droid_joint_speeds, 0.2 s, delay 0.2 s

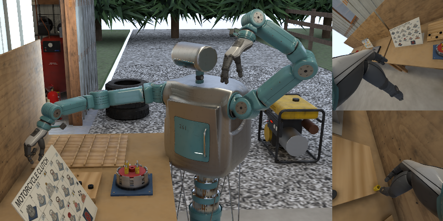R joints 90 48 -77 55 73 -56 13, 680 -439 94, 0 0 -100, 100 -9 0, 11, tips 15 29 125, 16 65 126, 7 43 74. L joints 22 130 42 101 -52 93 -145, 325 306 496, 0 0 -100, -100 0 0, 96, tips 15 12 123, 21 -106 124, 4 -106 125. Torso joints 275. Base. Camera 1563 1000 776, -75 -60 -28, -63 78 0

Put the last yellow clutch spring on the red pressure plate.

[-0.13, -0.04, 0.01, -0.07, -0.02, 0.13, -0.02, 0.86, 0.000, 0.000, 0.000, 0.000, 0.000, 0.000, 0.000, 0.000, 0.000, 0.00, 0.00, 0.00, 0.00, 0.00, 0.00, 0.00, 0.00, 0.000, 0.000, 0.000, 0.000, 0.000, 0.000, 0.000, 0.000, 0.000, 0.000, 0.000, 0.000, 0.00]
